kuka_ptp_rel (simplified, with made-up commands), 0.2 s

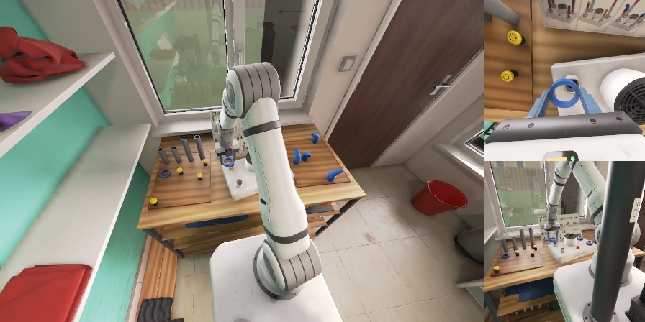R joints -10 36 106 1 38 2, 577 93 139, 0 1 -100, 13 -99 -1, 58. Torso joints 521. Base. Head -12 49. Camera 0 134 790, 65 -13 -75, -20 -98 0

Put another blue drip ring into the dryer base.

PTP_REL {A1 1.43, A2 0.42, A3 0.36, A4 0.03, A5 -0.78, A6 -1.46}
GRIP(45.9)
